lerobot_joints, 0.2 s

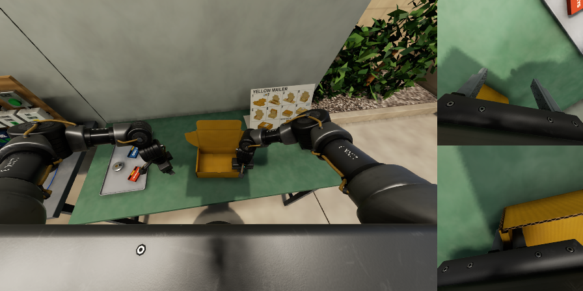R joints 69 9 -124 74 -49 -10 -23, 472 -126 24, 0 0 -100, -1 100 0, 9. L joints 67 39 -99 107 -67 -33 96, 455 257 132, 17 0 -98, 82 55 15, 85. Torso joints 908. Base. Head 0 56. Camera 121 0 812, 56 0 -83, 0 -100 0
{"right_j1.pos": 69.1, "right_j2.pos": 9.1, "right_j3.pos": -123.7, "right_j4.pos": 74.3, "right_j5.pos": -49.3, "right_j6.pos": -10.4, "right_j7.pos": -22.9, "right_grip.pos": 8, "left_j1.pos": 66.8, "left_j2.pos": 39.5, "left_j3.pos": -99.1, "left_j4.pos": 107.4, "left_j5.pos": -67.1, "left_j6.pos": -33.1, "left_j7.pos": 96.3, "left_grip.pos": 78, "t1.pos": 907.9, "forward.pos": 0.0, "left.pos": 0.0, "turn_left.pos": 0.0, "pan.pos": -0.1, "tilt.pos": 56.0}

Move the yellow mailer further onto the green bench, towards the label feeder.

{"right_j1.pos": 69.0, "right_j2.pos": 9.1, "right_j3.pos": -123.8, "right_j4.pos": 74.2, "right_j5.pos": -49.0, "right_j6.pos": -10.4, "right_j7.pos": -23.3, "right_grip.pos": 0, "left_j1.pos": 66.8, "left_j2.pos": 39.5, "left_j3.pos": -99.2, "left_j4.pos": 107.5, "left_j5.pos": -67.1, "left_j6.pos": -33.2, "left_j7.pos": 96.2, "left_grip.pos": 78, "t1.pos": 907.8, "forward.pos": -0.1, "left.pos": 0.0, "turn_left.pos": 0.0, "pan.pos": 0.0, "tilt.pos": 56.0}
